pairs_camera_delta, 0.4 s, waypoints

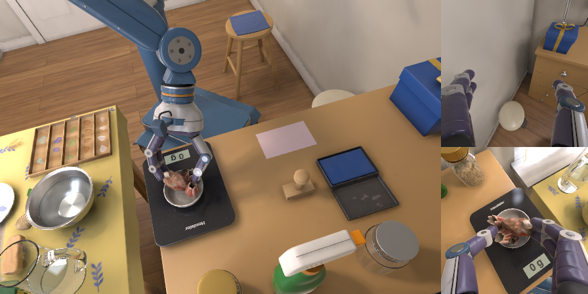R -84 52 548, -5 93 37, -97 -14 22, 54, tips 0 -37 145, 12 34 147, -12 34 147. L 423 -552 766, 67 74 5, -72 66 -22, 126, tips 0 75 145, 12 -74 147, -12 -74 147. Camera 556, -11 -56 -82

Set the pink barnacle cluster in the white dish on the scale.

R: position x=+1 y=+2 z=+2 rotation rx=+0.0 ry=+0.0 rz=-0.1 grip=-15 thumb thumb_x=+0 thumb_y=+10 thumb_z=-2 index index_x=+0 index_y=-8 index_z=-1 middle middle_x=+0 middle_y=-9 middle_z=-1 | L: position x=+0 y=+0 z=+0 rotation rx=+0.0 ry=+0.0 rz=-0.1
